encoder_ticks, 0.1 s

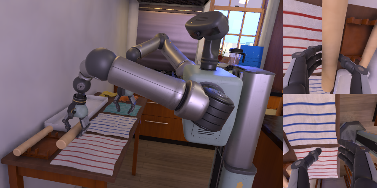R joints 136 44 -128 128 -68 24 -13, 426 -228 150, -1 1 -100, -100 0 1, 45, tips 0 -32 145, 23 30 147, 0 30 147, -23 30 147. L joints 109 5 -112 78 -72 14 -17, 609 4 97, 14 0 -99, 99 0 14, 37, tips 0 29 145, 23 -26 146, 0 -26 146, -23 -26 146. Torso joints 684. Base. Camera 210 829 545, 12 -96 -27, -99 -14 8
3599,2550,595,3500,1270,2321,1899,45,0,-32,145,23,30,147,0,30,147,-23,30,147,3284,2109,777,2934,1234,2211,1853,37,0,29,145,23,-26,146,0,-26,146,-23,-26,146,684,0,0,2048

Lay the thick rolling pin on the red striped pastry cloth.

3600,2550,596,3500,1269,2321,1900,44,0,-32,145,23,30,147,0,30,147,-23,30,147,3301,2112,762,2999,1254,2232,1912,23,0,8,138,23,-14,143,0,-14,143,-23,-14,143,684,0,0,2048
